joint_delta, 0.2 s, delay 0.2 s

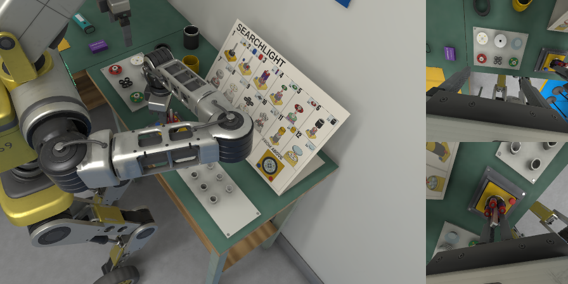R joints 95 22 -99 121 -90 81 -43, 310 -32 80, 0 0 -100, -62 -78 0, 13. L joints 115 63 -90 133 -66 99 -108, 295 215 216, 0 0 -100, 0 -100 0, 110. Torso joints 357. Base. Camera 89 -610 860, 32 46 -83, 87 -49 6

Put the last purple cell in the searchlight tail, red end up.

R495499493503485495506515 B500500500
